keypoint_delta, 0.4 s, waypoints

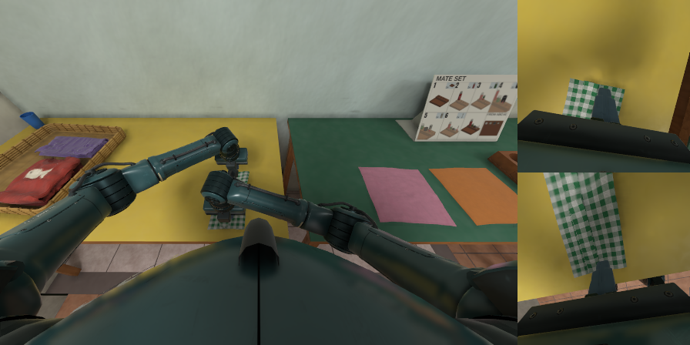R -94 532 264, -1 99 16, 100 1 -1, 0. L -93 532 480, 3 94 35, 100 -3 -1, 0. Base. Head 0 50. Camera 587, 0 77 64, 100 0 0

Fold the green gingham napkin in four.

R514518500493499500493501500 L517518498488500499488498499 B500500500 E500499
